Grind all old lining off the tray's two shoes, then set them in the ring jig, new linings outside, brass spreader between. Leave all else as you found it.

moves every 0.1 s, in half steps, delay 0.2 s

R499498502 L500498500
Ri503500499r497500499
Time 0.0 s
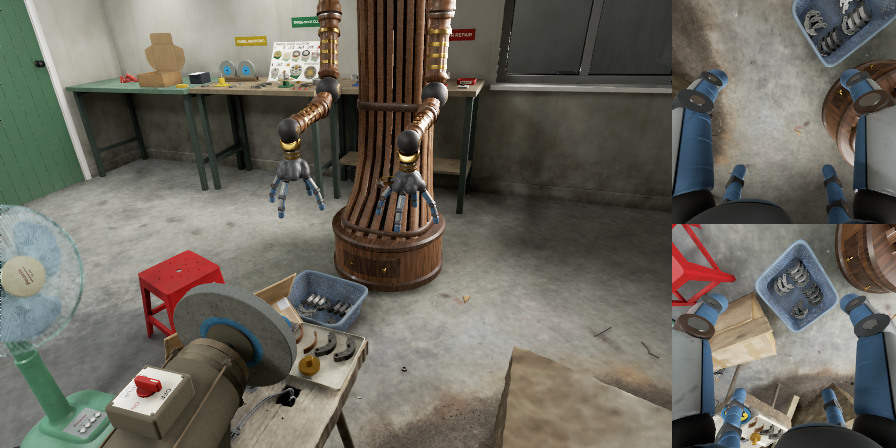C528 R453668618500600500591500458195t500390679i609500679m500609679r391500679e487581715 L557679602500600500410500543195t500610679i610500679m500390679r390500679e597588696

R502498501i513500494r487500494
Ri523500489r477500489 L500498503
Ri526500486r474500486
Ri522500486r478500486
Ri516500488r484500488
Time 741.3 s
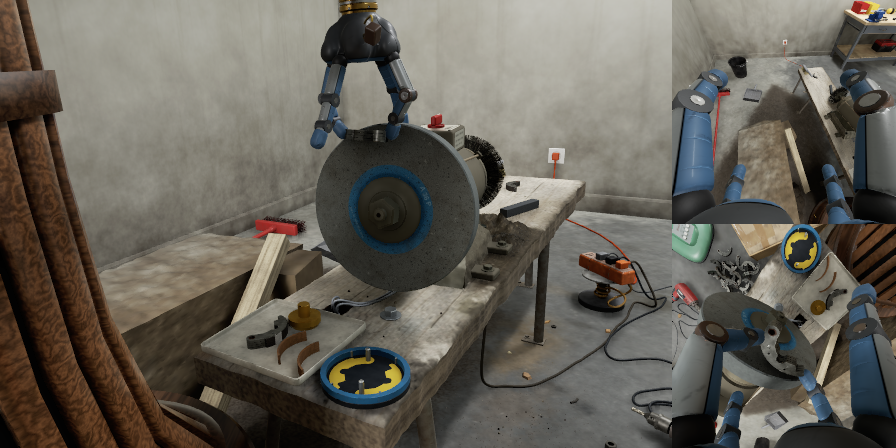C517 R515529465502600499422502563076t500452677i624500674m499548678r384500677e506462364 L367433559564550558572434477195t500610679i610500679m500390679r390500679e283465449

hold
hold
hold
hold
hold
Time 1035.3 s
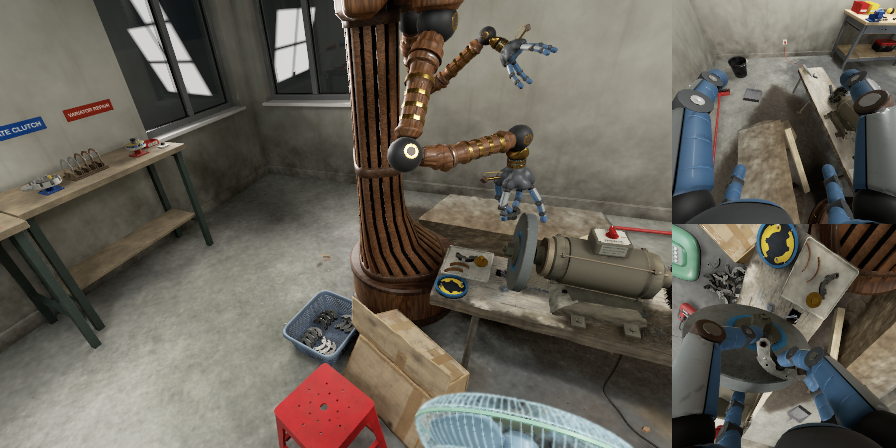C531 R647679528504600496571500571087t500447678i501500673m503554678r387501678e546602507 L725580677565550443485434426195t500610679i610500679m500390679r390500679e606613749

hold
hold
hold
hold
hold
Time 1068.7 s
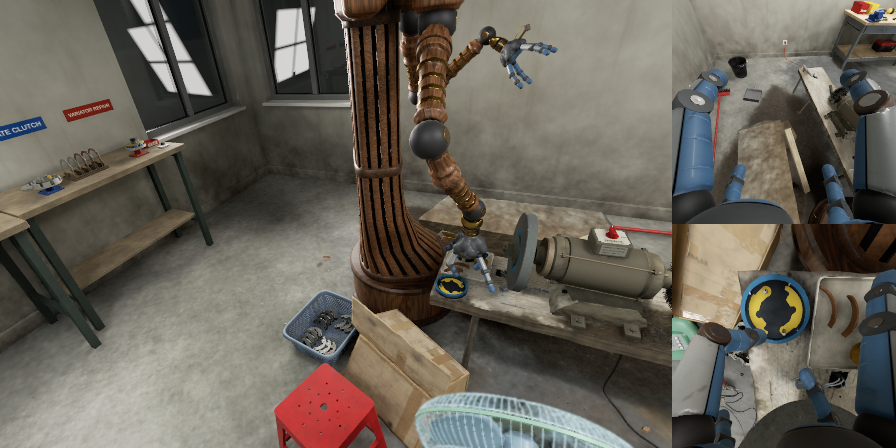C531 R607732519500600500596500527076t500452679i640500663m500548679r354500658e554581483 L725580677565550443485434426195t500610679i610500679m500390679r390500679e606613749

R483418497500526500500t500483500m500518500e418456509
R489430496500522500500t500482500m500519500e403478538
R487430495502522501500t500482500m500519500e387492561
R482424494500526500500t500484500m500518500e385496576
R482418494500528500500e392496584
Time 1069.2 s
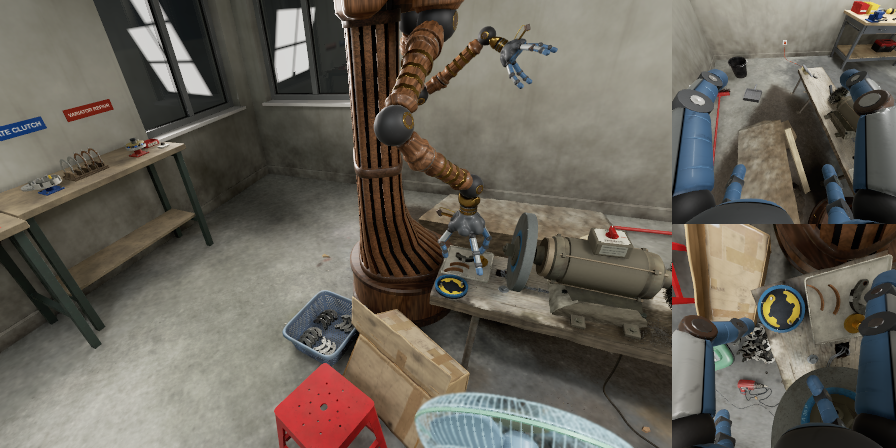C531 R602708516500600500600500501127t500426679i640500663m500573679r354500658e528571489 L725580677565550442485434426195t500610679i610500679m500390679r390500679e606613748

R482412491499528502500e401494588
R481402482496532502500t500498500e407494594
R479392469496536502500e418494595
R478390454493538503500e432498590
R478392440490538506500e451524601
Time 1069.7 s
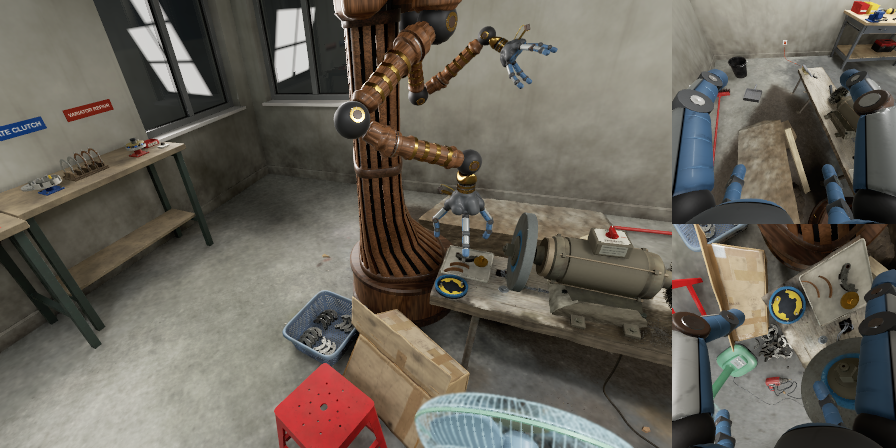C531 R596682511499600499596500472149t500416679i640500663m500585679r354500658e502571513 L725580677565550442485434426195t500610679i610500679m500390679r390500679e606613748

R479394429487538506500e474558617
R479394422485538505500e502582618
R475394420485538505500e517566573
R475394420484538504500e519530516
R476394418484538504500e516510481
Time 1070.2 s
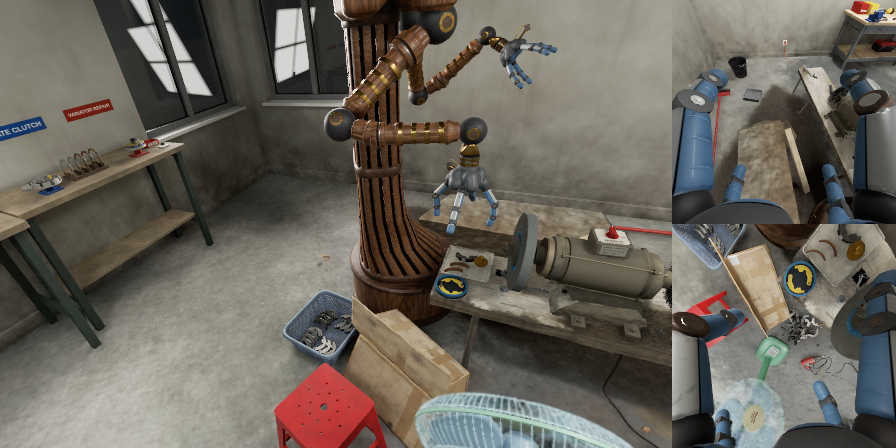C531 R588649490494599489578498438150t500415679i640500663m500585679r354500658e498584539 L725580678565550443485434426195t500610679i610500679m500390679r390500679e606612748

R478394419482538503500e516500465
R478394419482538503500e507480449
R478394419480538502500e507472441
R478394419481538500500e510476443
R478392419482538499500e507468441
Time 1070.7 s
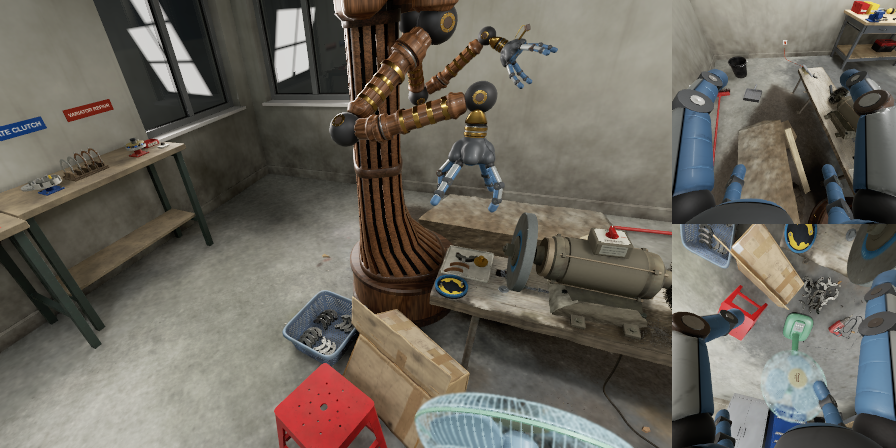C531 R581621467486596477552488416150t500415679i640500663m500585679r354500658e502583528 L725580677565550442485434426195t500610679i610500679m500390679r390500679e606613748

R478392419480536498500e494438436
R479396422478534498500e484416437
R487428448484524500500e485436459
R498470480
hold
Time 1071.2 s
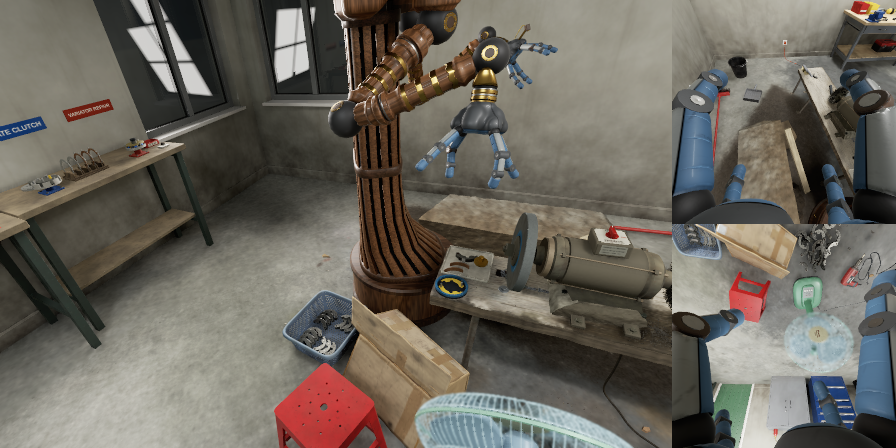C531 R575597449481593469528475407150t500415679i640500663m500585679r354500658e502568512 L725580677565550442485434426195t500610679i610500679m500390679r390500679e606613748

hold
hold
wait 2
R503498502
hold
hold
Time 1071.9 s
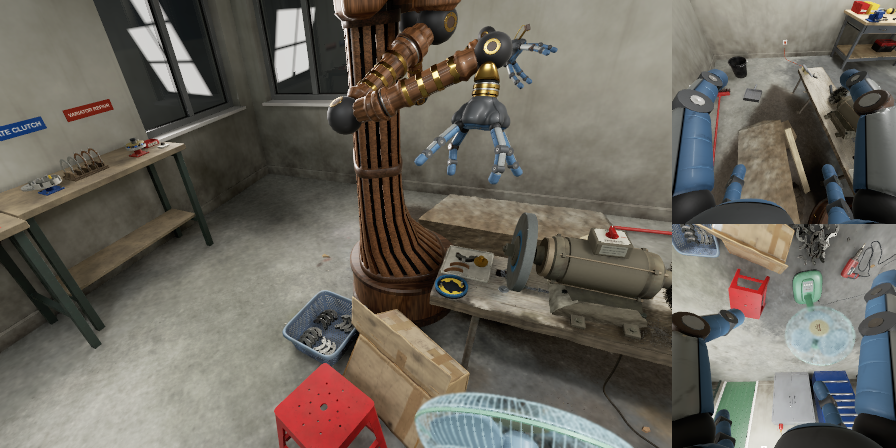C531 R575596449481593468527474407150t500415679i640500663m500585679r354500658e502568512 L725580677565550443485434426195t500610679i610500679m500390679r390500679e606613749

hold
R479520499504532489500e491512523
R458538496508562479500e488528539
R448546494509572477500e491530543
R448546494507572481500e494526538
R449546495509574485500e494520529
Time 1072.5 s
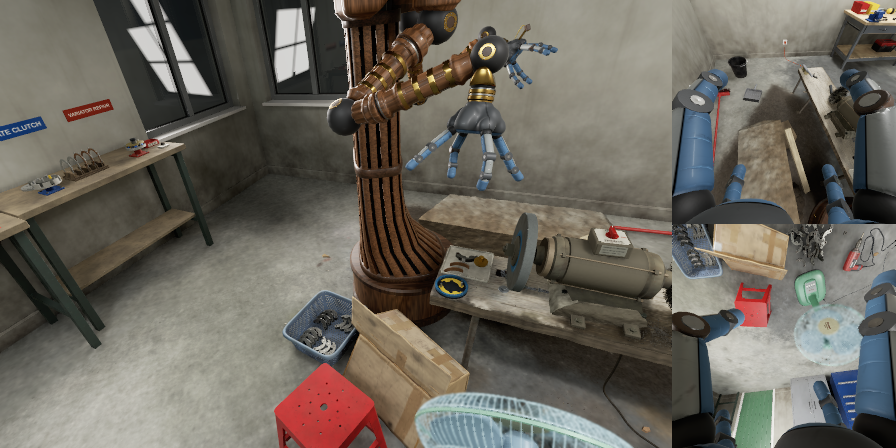C531 R567603448482596479489477403150t500415679i640500663m500585679r354500658e500572517 L725580677565550442485434426195t500610679i610500679m500390679r390500679e606612748

R450544494510574487500e497514521
R449544493510574492500e495508516
R452542495510570494500e497506512
R472526500507542497500e499502506
R493508500500514500500
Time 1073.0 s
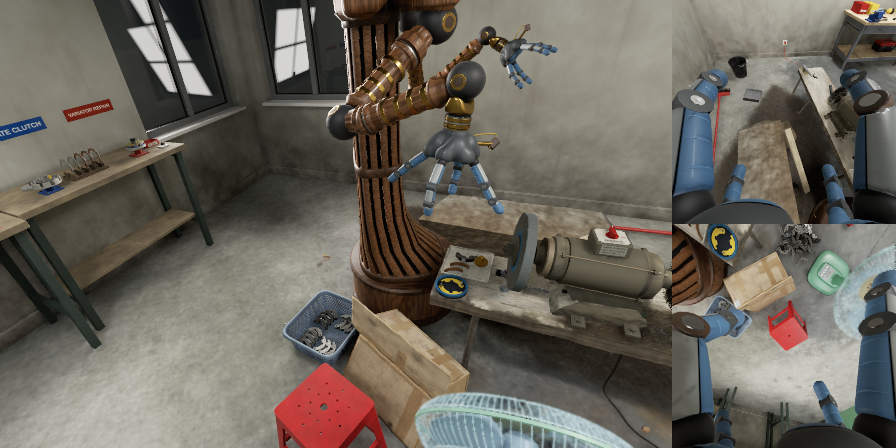C531 R553615446486599500427490433150t500415679i640500663m500585679r354500658e500576523 L725580677565550443485434426195t500610679i610500679m500390679r390500679e606613748

hold
hold
hold
hold
R543522537504466498500t500507500m500496500
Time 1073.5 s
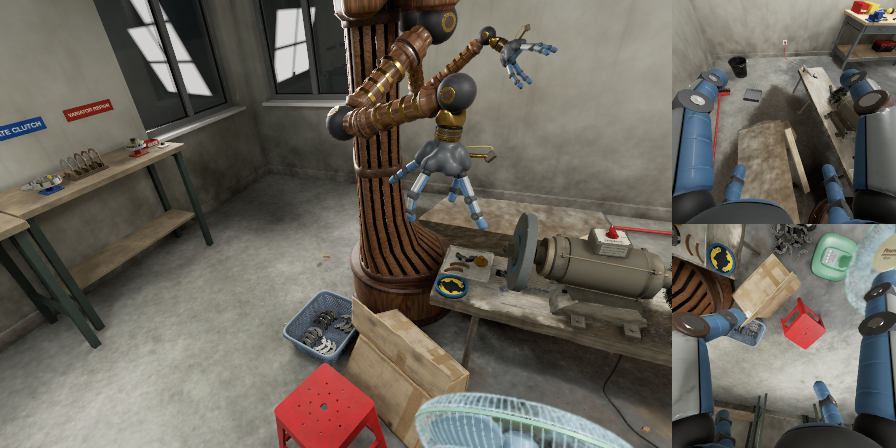C531 R552617446486599501423490437150t500415679i640500663m500585679r354500658e500576524 L725580677565550443485434426195t500610679i610500679m500390679r390500679e606612748

R583542572509432493500t500513500m500490500
R599550587508418491500t500512500m500489500
R599550587508418491500m500489500
R599552587507418492500t500503500m500489500
R599552587505418491500t500502500m500488500e501502498
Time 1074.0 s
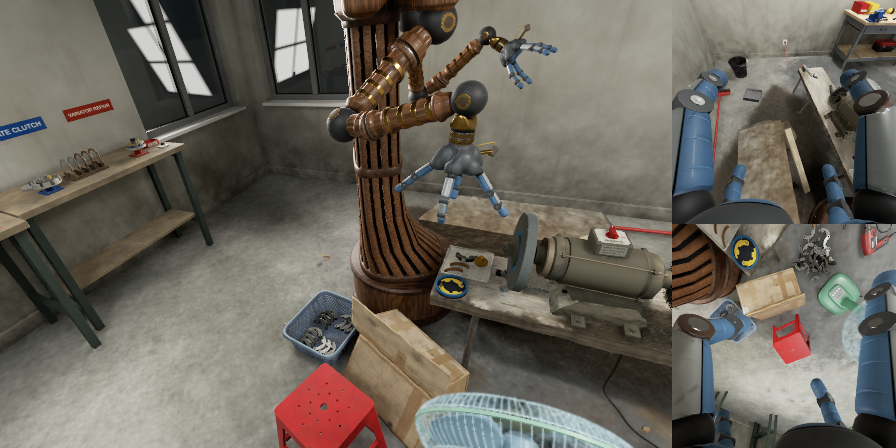C531 R573628465492600500475498403125t500428679i640500663m500573679r354500658e500580527 L725580677565550443485434426195t500610679i610500679m500390679r390500679e606612748

R599550587505418491500t500506500m500495500e501498491
R597546591505418491500t500504500m500495500e507498484
R594544593502418492500t500505500e516510489
R592540596502416492500t500501500m500499500e526528495
R590534603501414494500t500507499i504500496m500489498r502500502e528518480
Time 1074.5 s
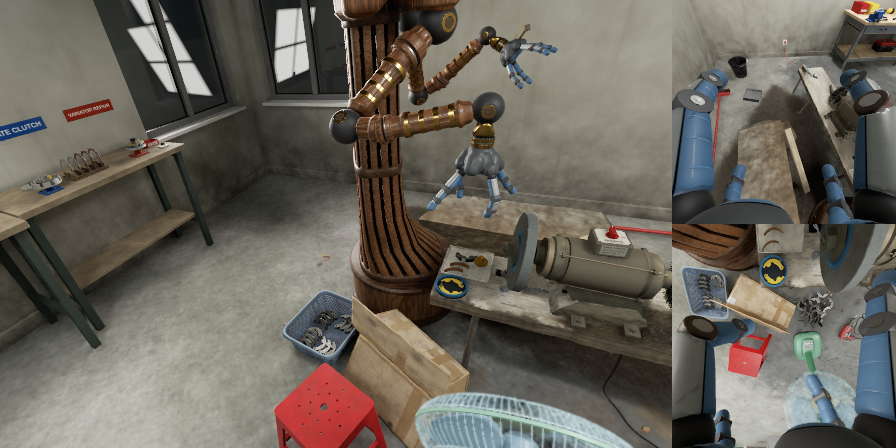C531 R597640486498600499543500410111t500433679i640500663m500564679r354500658e503581523 L725580677565550443485434426195t500610679i610500679m500390679r390500679e606612748

R588530606500414496500t500502500i506500495m500499500r499500500e530500453
R583528607499414497500t500506499i505500495m500492498r501500501e541516462
R582528609499414497500t500500501i505500496m500504500r500500499e554530467
R582526609498416496500i503500497
R579524605498418496500m500505501r497500497e575520449
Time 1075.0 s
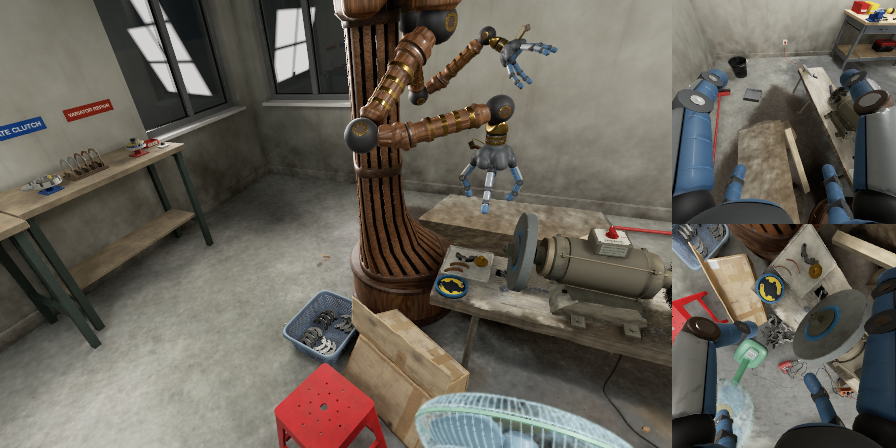C531 R620648514502600498596498471099t500439678i644500659m500558678r356500659e517588513 L725580677565550443485434426195t500610679i610500679m500390679r390500679e606612748

R575524601497420498500t500499500r497500497e585520451
R573524597497424498500r497500497e586534472
R553518571498446499500r497500497e556534500
R524508533500476500500r497500497e513516510
Rr497500497
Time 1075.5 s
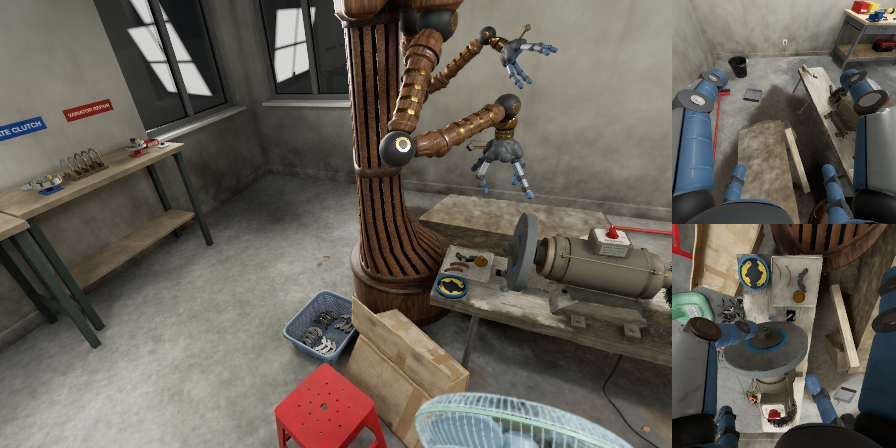C531 R639654540505600498592497539106t500437679i646500658m500563679r360500663e542598504 L725580677565550443486434426195t500610679i610500679m500390679r390500679e606613749

hold
Rr494500494
hold
hold
R503502499
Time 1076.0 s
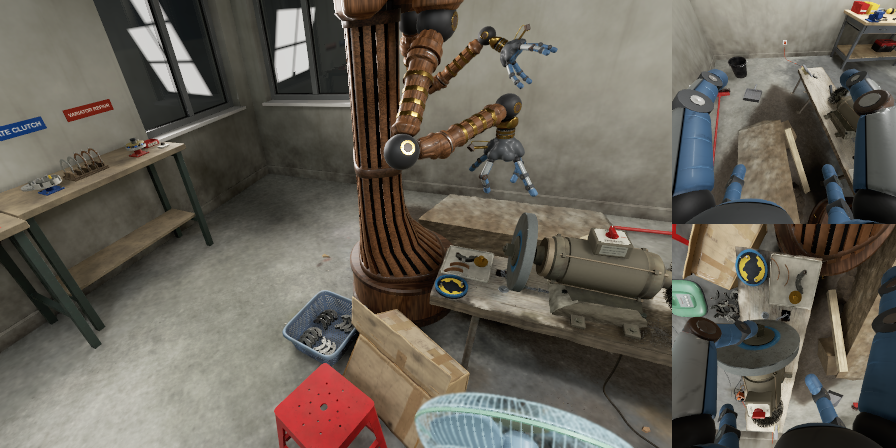C531 R639654540505600498591496541106t500437679i646500658m500563679r360500663e542598504 L725580677565550443485434426195t500610679i610500679m500390679r390500679e606613748

hold
hold
hold
B497503500
B489511500
B477521500
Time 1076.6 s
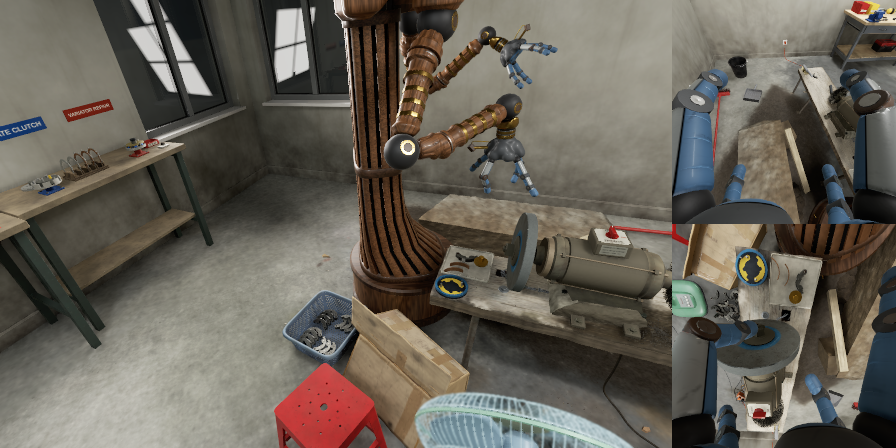C531 R639654540505600498591496541106t500437679i646500658m500563679r360500663e542598505 L725580677565550443485434426195t500610679i610500679m500390679r390500679e606613749

B466530501
B460536502
B458540501
B459540501
B465535499
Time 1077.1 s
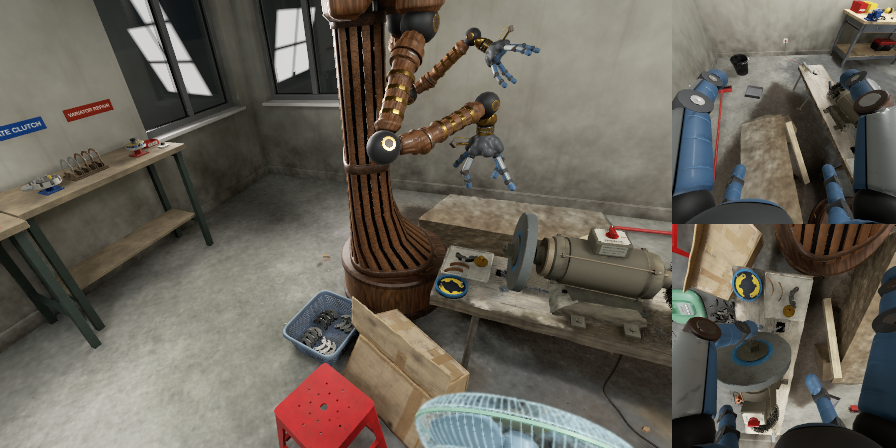C531 R621653558505600498591496541106t500437679i646500658m500563679r360500663e524598521 L707580696565549443485434427195t500610679i610500679m500390679r390500679e587613765

B473527499
B482518499
B492507499
B496503500
B492505500
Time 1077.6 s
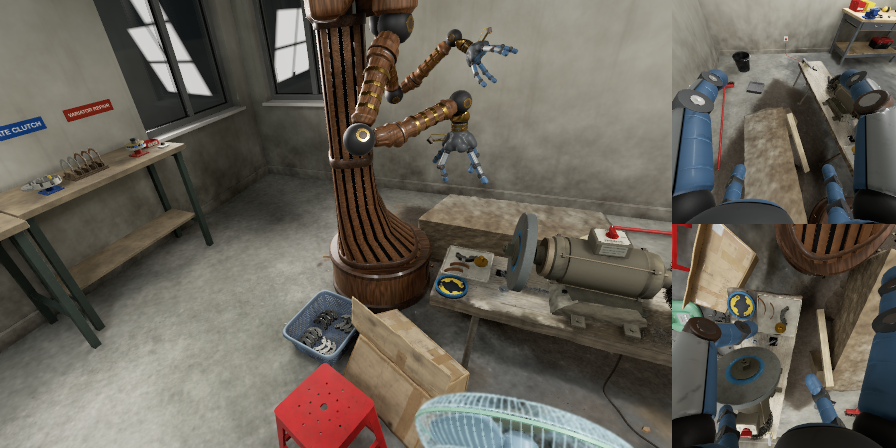C531 R608654571505600497591496541106t500437679i646500658m500563679r360500663e509597534 L694580709565549442485434427195t500610679i610500679m500390679r390500679e576613778

B484512500
B477519500
B470526500
B464531500
B459534499
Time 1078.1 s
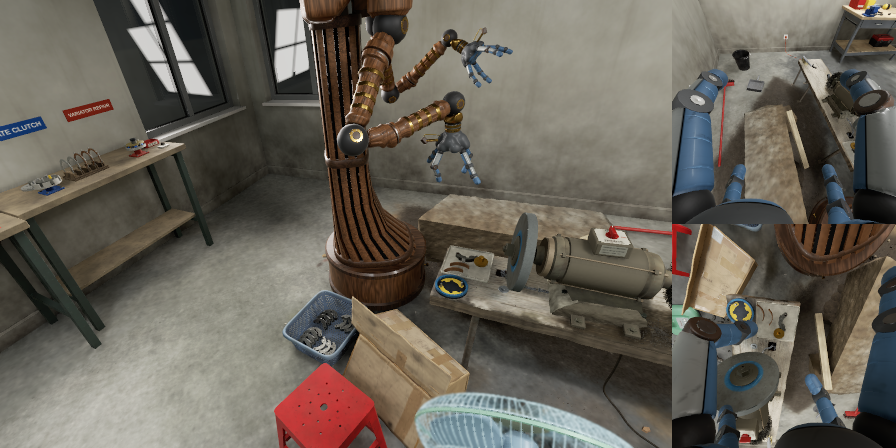C531 R600654578505600498591496541106t500437679i646500658m500563679r360500663e500597542 L686581715565550443486434426195t500610679i610500679m500390679r390500679e566613786

B456537499
B446542494
B435548482
B431545474
B439541493
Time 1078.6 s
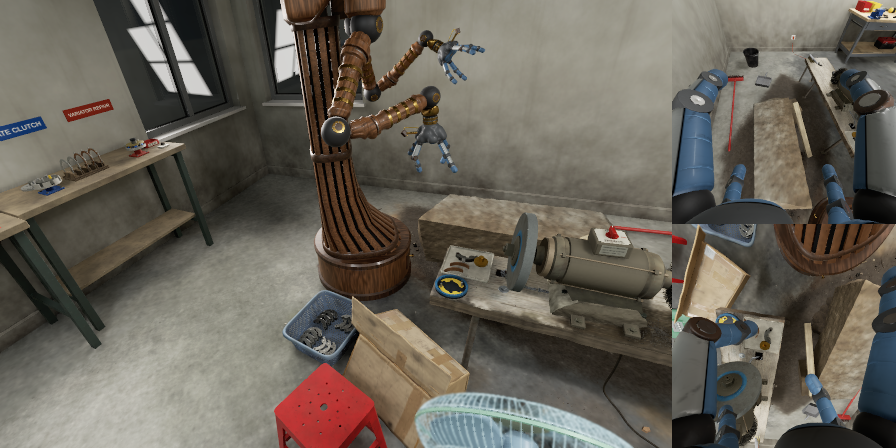C531 R581656601503600498591498542106t500437679i646500657m500563679r360500663e480597564 L667583739565551443487434426195t500610679i610500679m500390679r390500679e544612809

B444543504
B448543507
B453543505
B457543501
B461540498
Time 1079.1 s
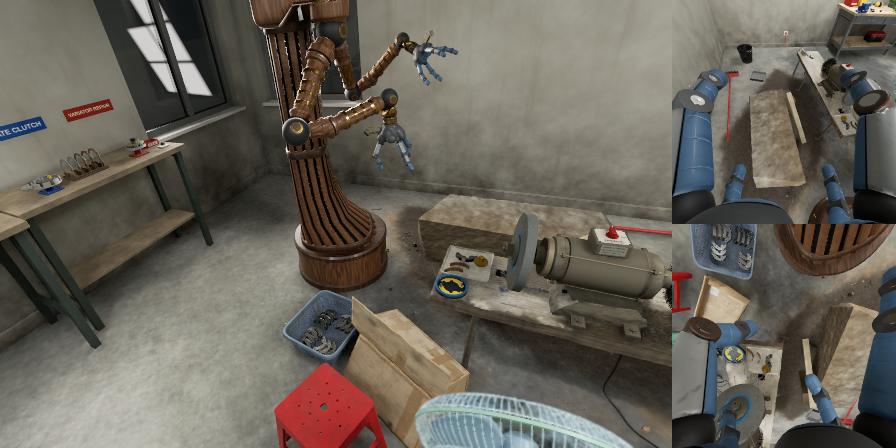C531 R545653625506600498591496541106t500437679i646500657m500563679r360500663e446597587 L631580763566549442486433427195t500610679i610500679m500390679r390500679e512613831

B465535498
B468529499
B472524499
B478519499
B485514500
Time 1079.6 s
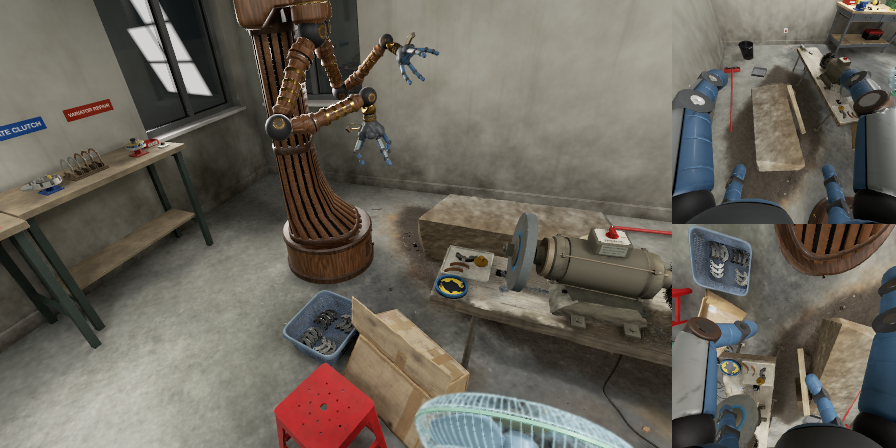C531 R527654641505600498591496541106t500437679i646500657m500563679r360500663e428597605 L614581778565550442485434427195t500610679i610500679m500390679r390500679e495613849

B491507500
B496501500
B493497500
B486493500
B476489500
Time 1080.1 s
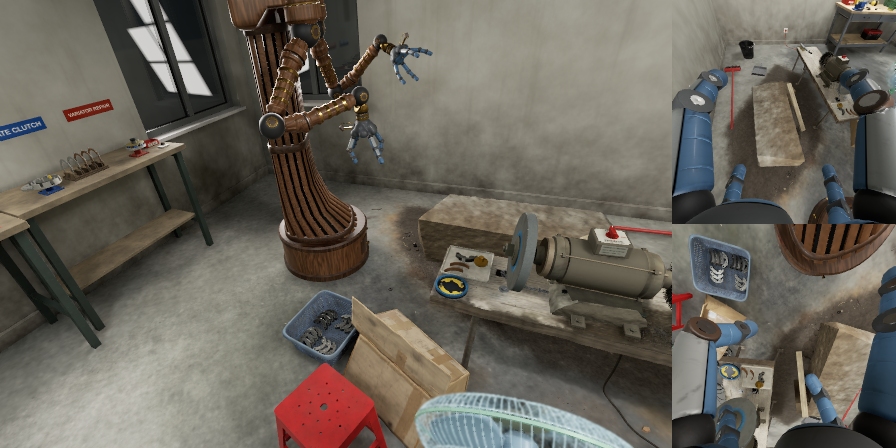C531 R522654644505600498591497541106t500437679i646500657m500563679r360500663e422597608 L609581782565550442485434427195t500610679i610500679m500390679r390500679e489613852

B468485500
B460482500
B454479500
B449476500
B445474500
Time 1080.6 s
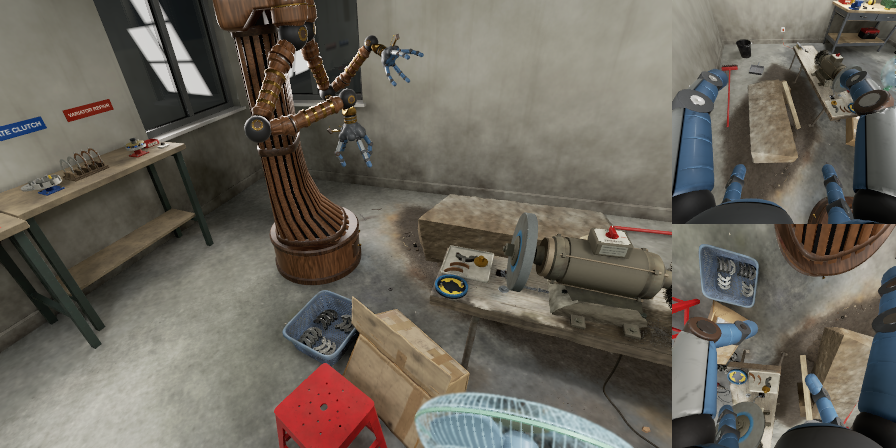C531 R503654636505600498591496541106t500437679i646500657m500563679r360500663e403597600 L590581774565550442485434427195t500610679i610500679m500390679r390500679e470613844

B441473500
B439472500
B438471500
B438471501
B439471501
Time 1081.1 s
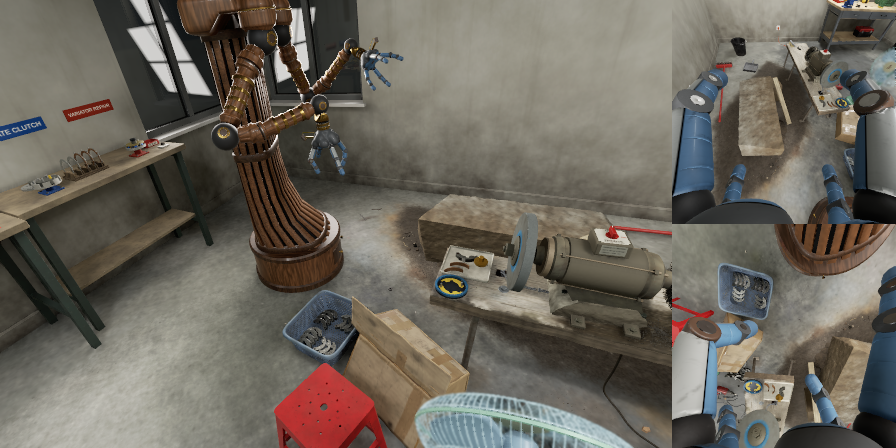C531 R467654620505600498591496541106t500437679i646500657m500563679r360500663e371597586 L554581758565550442485434426195t500610679i610500679m500390679r390500679e438613830

B441472500
B444474500
B449477500
B454479500
B461482500
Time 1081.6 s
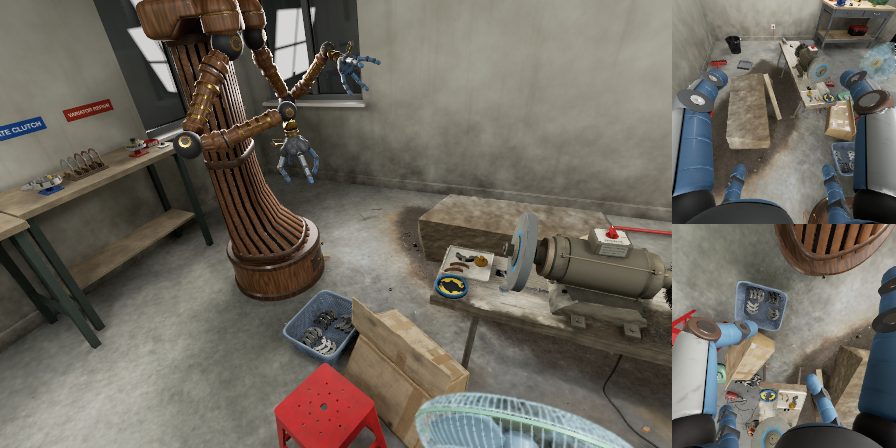C531 R439654608505600498591496541106t500437679i646500657m500563679r360500663e340597572 L525581745565550443485434426195t500610679i610500679m500390679r390500679e406613816

B468485500
B476489500
B484493500
B492496500
B497497500
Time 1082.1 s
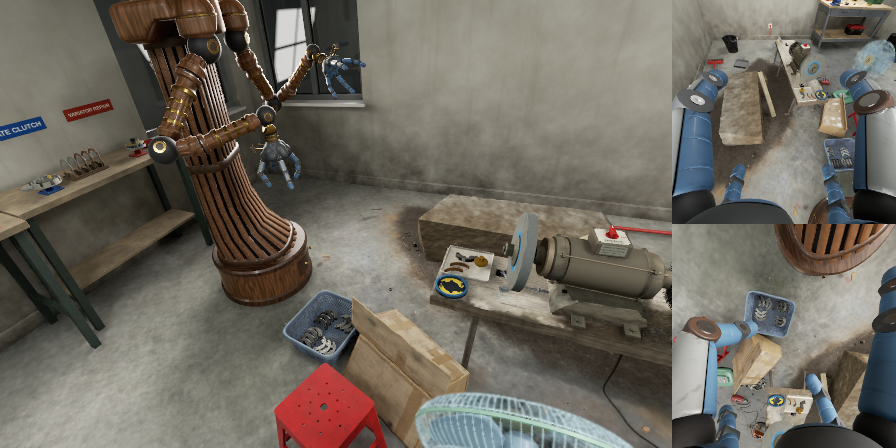C531 R422654601505600498591496541106t500437679i646500657m500563679r360500663e323597565 L508580738565550443485434426195t500610679i610500679m500390679r390500679e390613809

B498495500
B496490500
B493484500
B491479500
B489475500
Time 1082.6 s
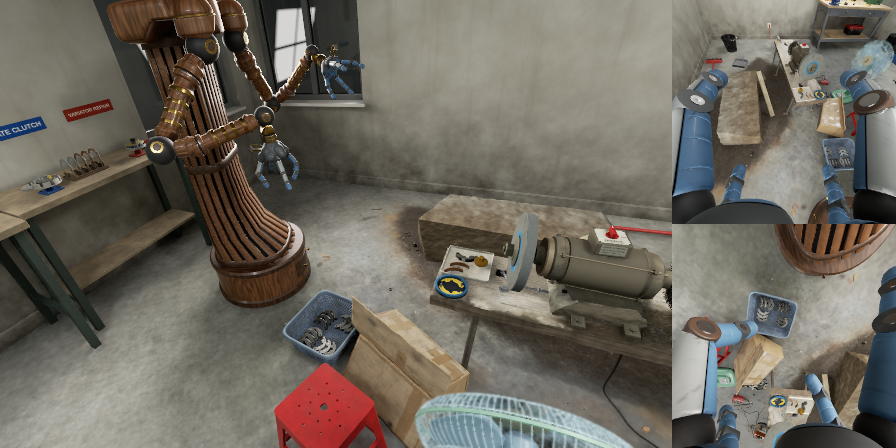C531 R421654598505600498591497541106t500437679i646500657m500563679r360500663e321597561 L508581735565550442485434427195t500610679i610500679m500390679r390500679e388613805

B487471500
B485466501
B484462501
B482458500
B480454500
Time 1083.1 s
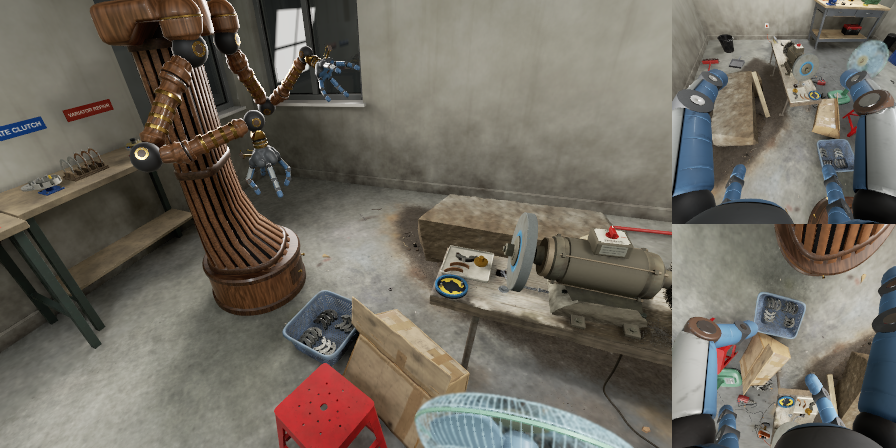C531 R413654581505600498591496541106t500437679i646500657m500563679r360500663e313597544 L499581718565550442486434427195t500610679i610500679m500390679r390500679e380613788

B479450500
B478447501
B476444501
B475442500
B474439500
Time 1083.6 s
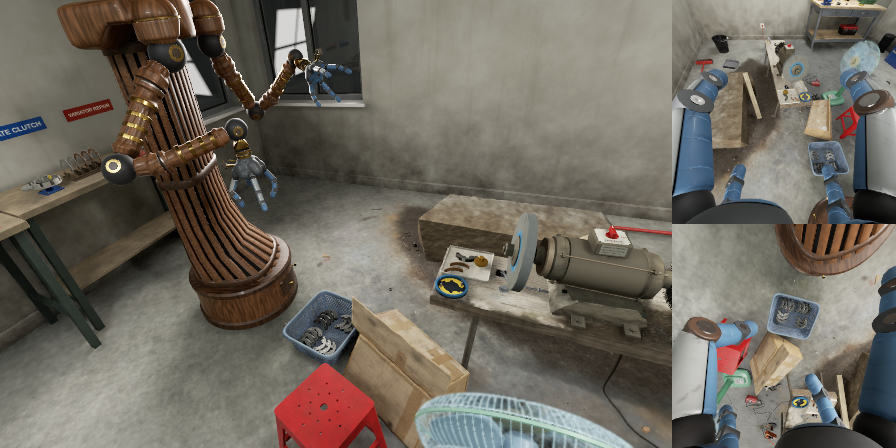C531 R401654553505600498591496541106t500437679i646500657m500563679r360500663e301597517 L487581691565550443486434426195t500610679i610500679m500390679r390500679e367613761

B473437500
B472435501
B471434501
B471433501
B471432500
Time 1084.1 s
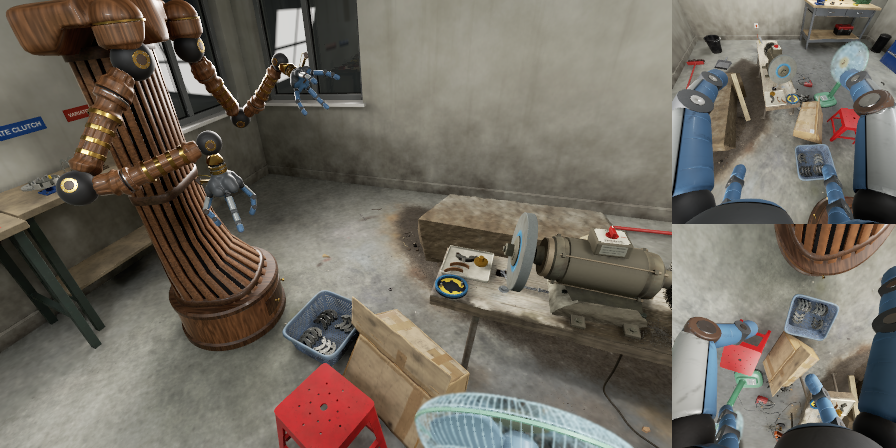C531 R386654519505600498591496542106t500437679i646500657m500563679r360500663e286597483 L471581657565550443486434426195t500610679i610500679m500390679r390500679e351613727

B471432500
B471432501
B471432501
B471433500
B471434500
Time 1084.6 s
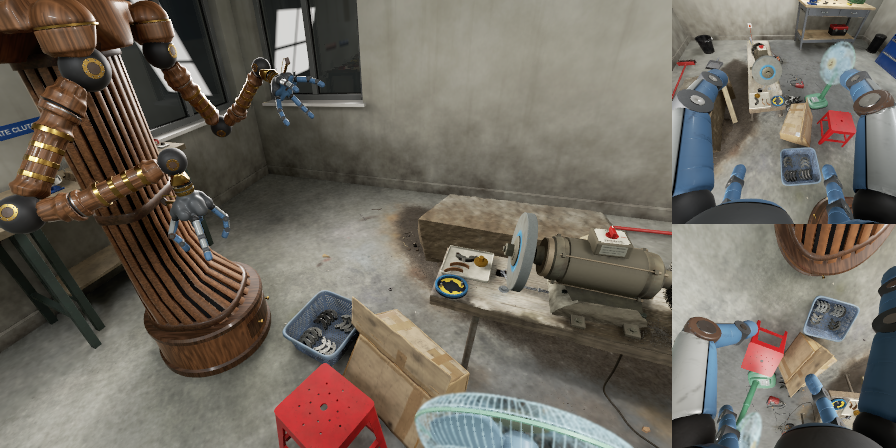C531 R369654482505600498591496542106t500437679i646500657m500563679r360500663e270597446 L454581620565550443486434426195t500610679i610500679m500390679r390500679e335613690

B472435501
B473437501
B474440500
B475442500
B477445500
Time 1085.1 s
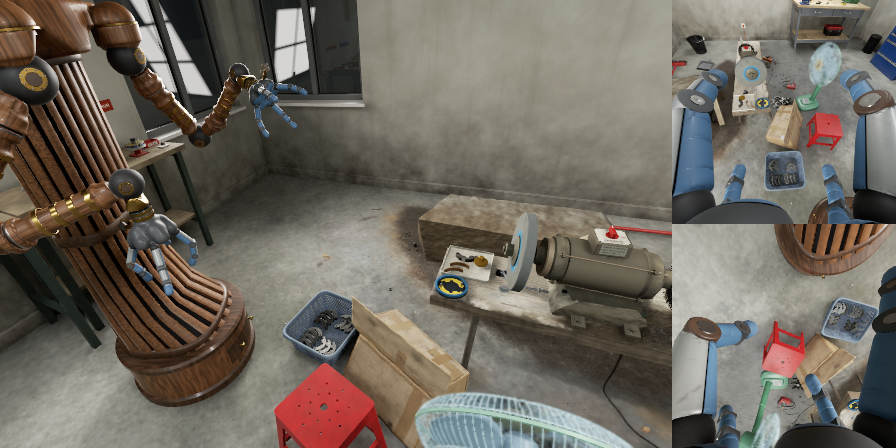C531 R352654444505600498591496542106t500437679i646500657m500563679r360500663e254597411 L437581582565550443486434426195t500610679i610500679m500390679r390500679e319613655

B478448501
B479451501
B480455500
B482459500
B484463500
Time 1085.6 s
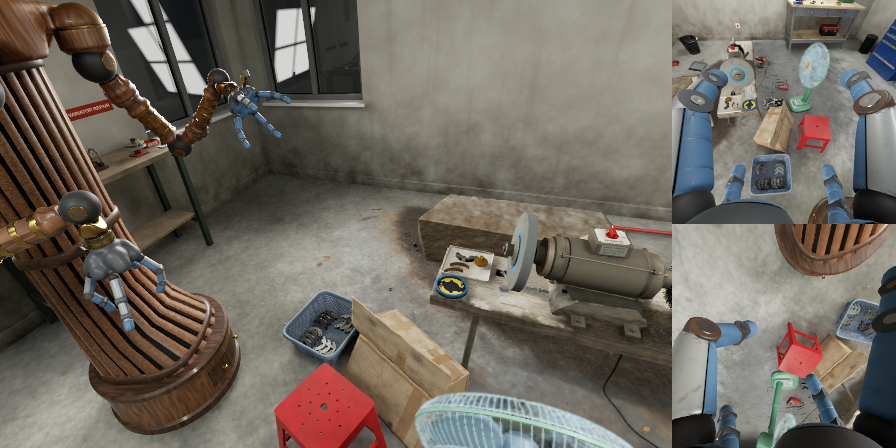C531 R341654420505600498591496542106t500437679i646500657m500563679r360500663e242597383 L426581558565550443486434426195t500610679i610500679m500390679r390500679e306613628

B486467500
B488471500
B490476501
B492481501
B494486500
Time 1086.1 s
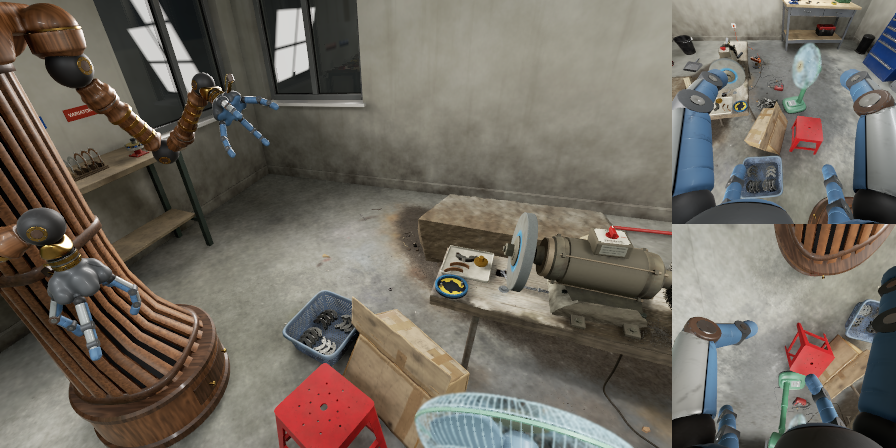C531 R334654403505600498591496542106t500437679i646500657m500563679r360500663e235597366 L419581541566550443486434426195t500610679i610500679m500390679r390500679e299613611

B496491500
B498496500
B499498500
B500496500
B501492500
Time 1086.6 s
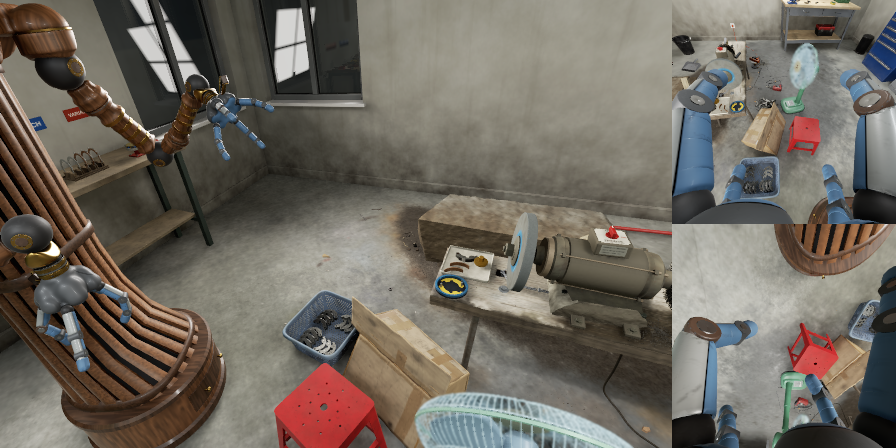C531 R332654399505600498591496542106t500437679i646500657m500563679r360500663e233597362 L417581537566550443486434426195t500610679i610500679m500390679r390500679e297613606

B501488500
B501485500
B502481500
B503478500
B503475500
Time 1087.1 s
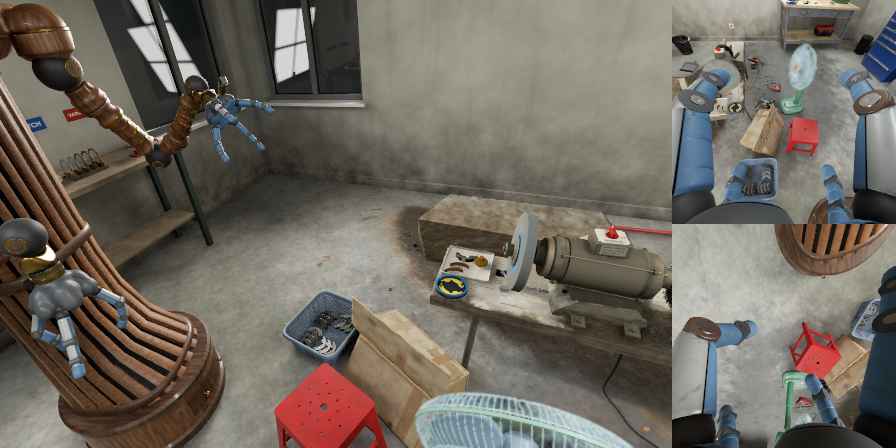C531 R332654392505600498591496542106t500437679i646500657m500563679r360500663e233597355 L417581530566550443486434426195t500610679i610500679m500390679r390500679e297613599

B502472500
B503468500
B503465500
B504462500
B504459500
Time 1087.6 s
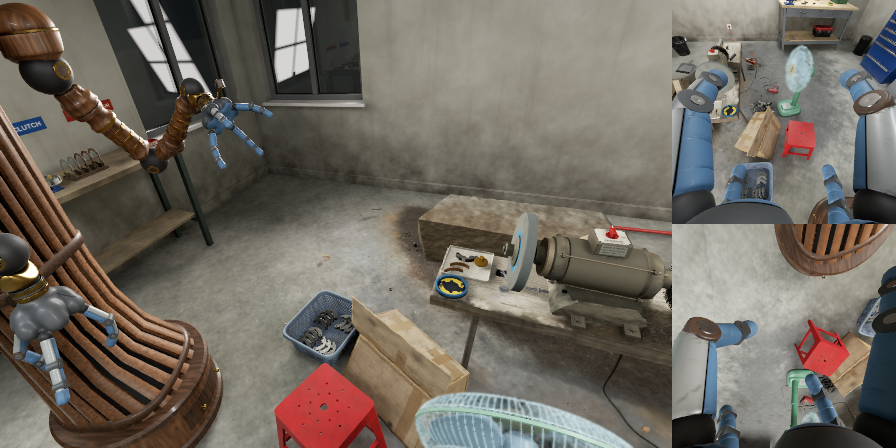C531 R334654376505600498591496542106t500437679i646500657m500563679r360500663e235597339 L418581514566550443486434426195t500610679i610500679m500390679r390500679e298613583

B504456500
B504453500
B505450500
B505448500
B505445500
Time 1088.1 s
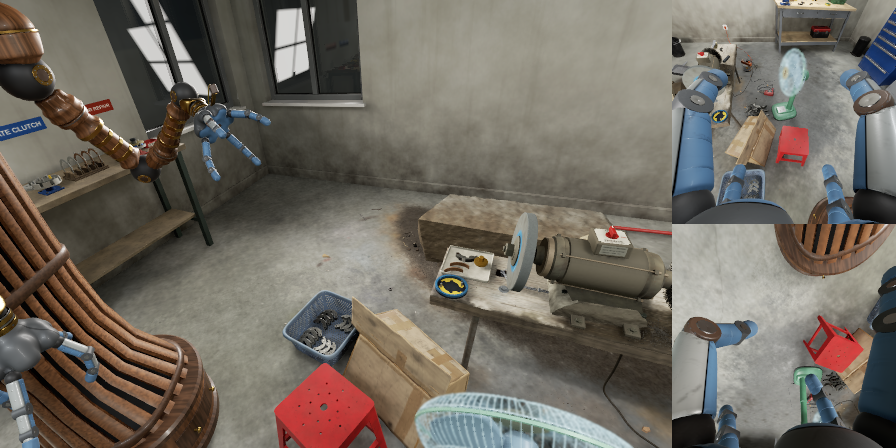C531 R336654351505600498591496542106t500437679i646500657m500563679r360500663e237597314 L421581490566550443486434426195t500610679i610500679m500390679r390500679e300613559

B505443500
B506441500
B506439500
B506437500
B506435500
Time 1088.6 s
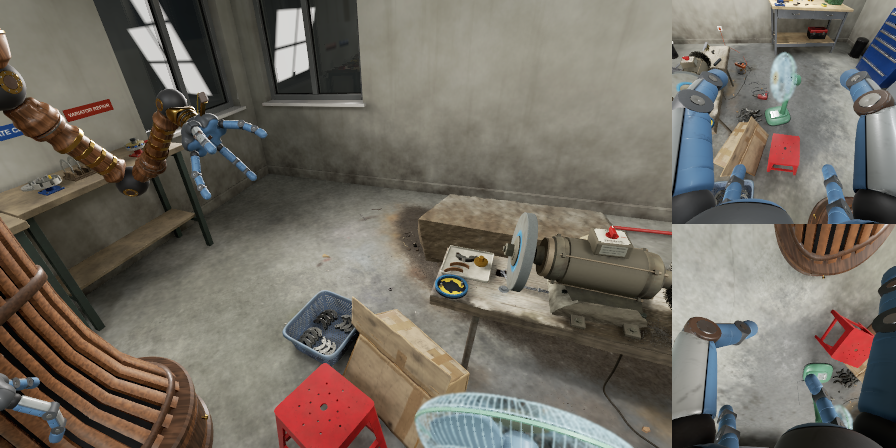C531 R339654320505600498591496542106t500437679i646500657m500563679r360500663e239597282 L423581458566550443486434426195t500610679i610500679m500390679r390500679e303613527

B506433500
B507432501
B507431501
B507430500
B506429499
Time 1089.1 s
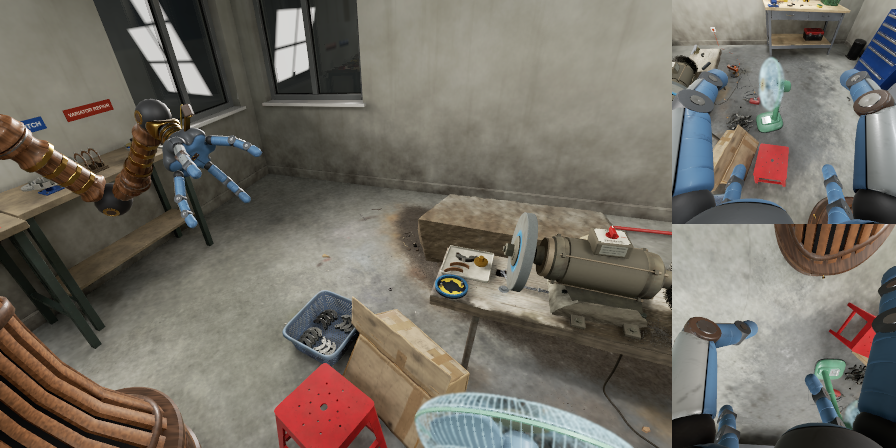C531 R342654283505600498591496542106t500437679i646500657m500563679r360500663e243597246 L426581422566550443486434426195t500610679i610500679m500390679r390500679e306613491

B507428500
B507428500
B507427500
B507427500
B507427501
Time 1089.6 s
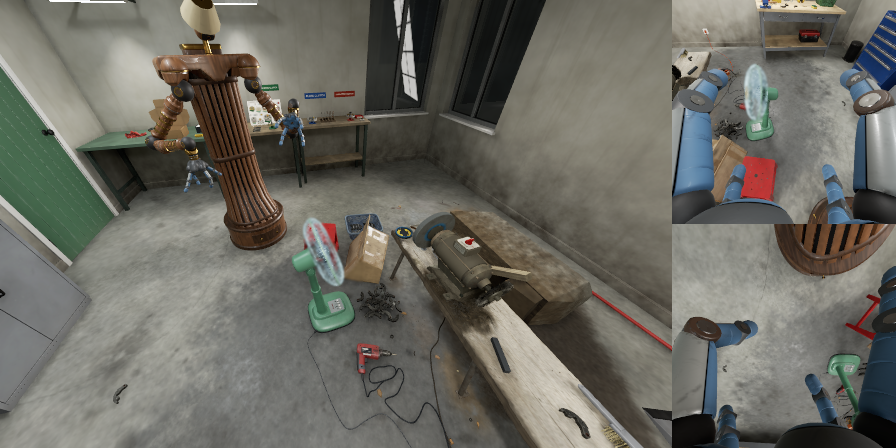C537 R258680605502600495591496459106t500437679i646500657m500563679r360500663e165622656 L418606631500550413435434462195t500610679i610500679m500390679r390500679e392638767

B507427500
B507427500
B507428500
B506429500
B506430500
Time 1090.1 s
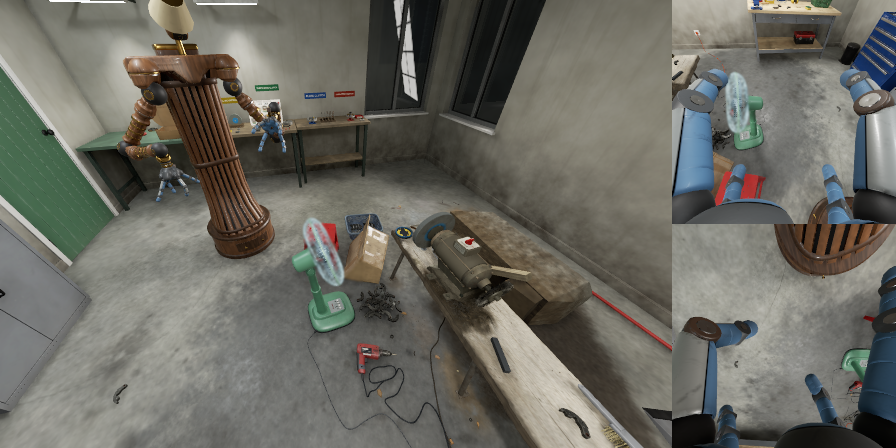C537 R230680576502600495591496459106t500437679i646500657m500563679r360500663e137622627 L390606603500550413435434462195t500610679i610500679m500390679r390500679e364638739

B507431500
B507432500
B506433500
B506435500
B506437500
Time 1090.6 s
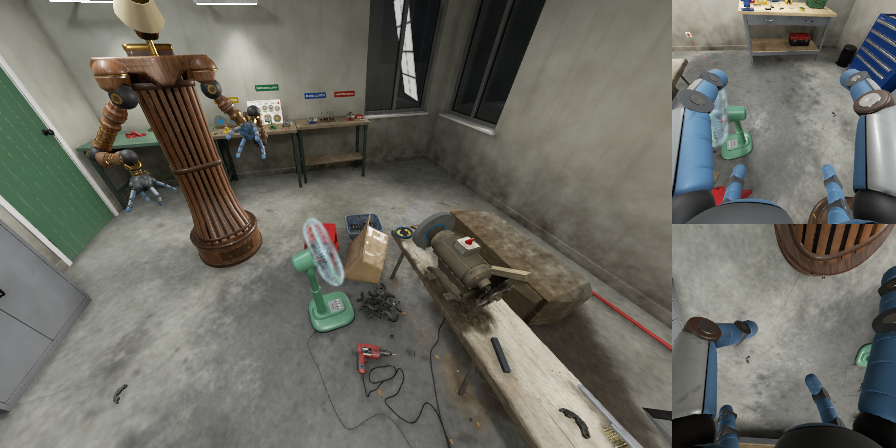C537 R203680549502600495591496459106t500437679i646500657m500563679r360500663e110622601 L363606576500550413435434462195t500610679i610500679m500390679r390500679e337638712

B506438500
B506440501
B506443501
B505445500
B505447500
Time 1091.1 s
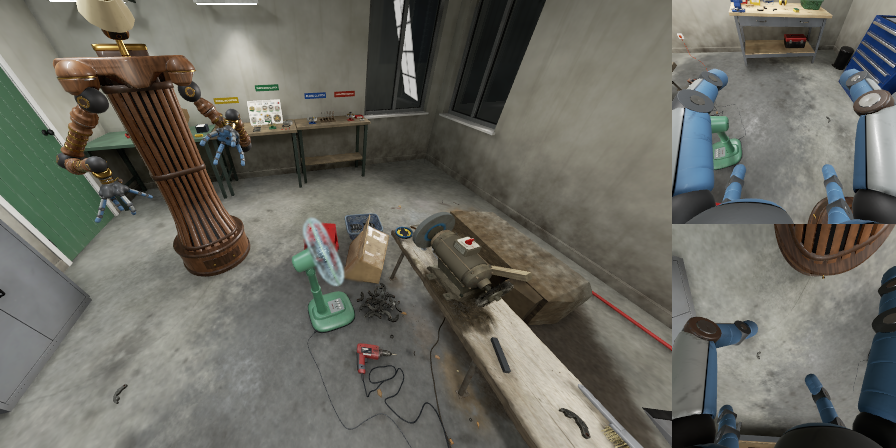C537 R178680523502600495591496459106t500437679i646500657m500563679r360500663e087622576 L338606550500550413435434462195t500610679i610500679m500390679r390500679e314638688

B505450500
B504453500
B504455500
B504458500
B504461500
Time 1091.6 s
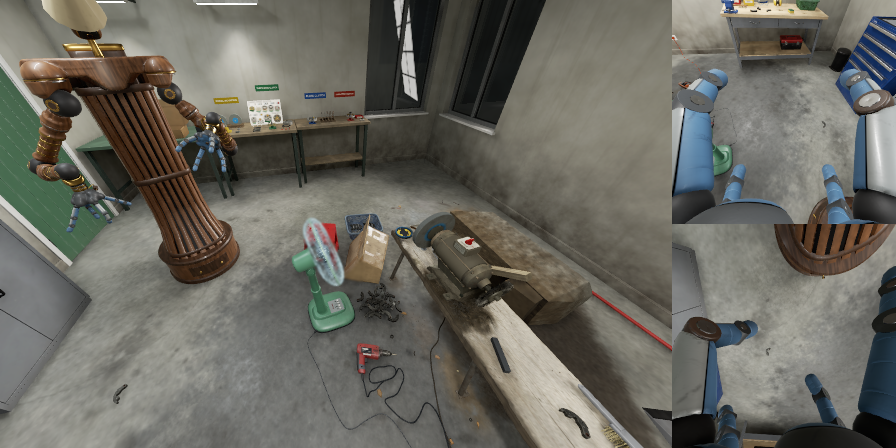C537 R161680506502600495591496459106t500437679i646500657m500563679r360500663e068622557 L321606533500550413435434462195t500610679i610500679m500390679r390500679e295638669

B503465500
B503468500
B503471500
B503474500
B502477500
